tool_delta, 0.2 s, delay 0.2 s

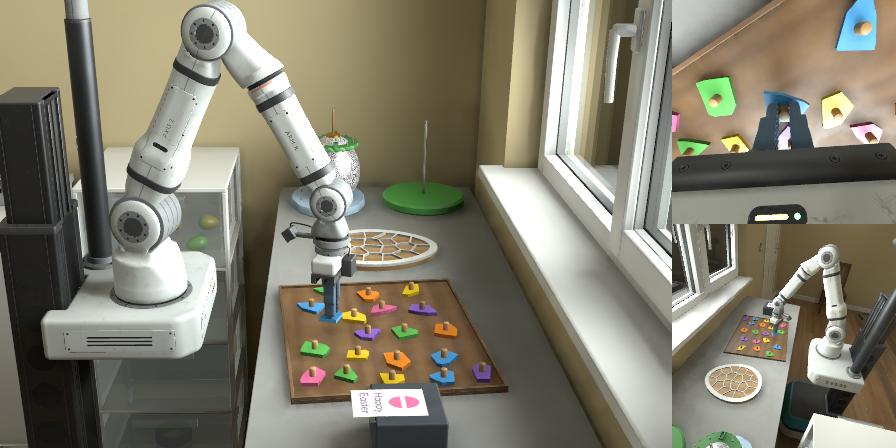R -5 747 1523, 1 100 0, 30 0 96, 11. Camera 809, 0 35 94, 100 0 0

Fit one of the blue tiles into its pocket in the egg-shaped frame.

R517604476500501440490
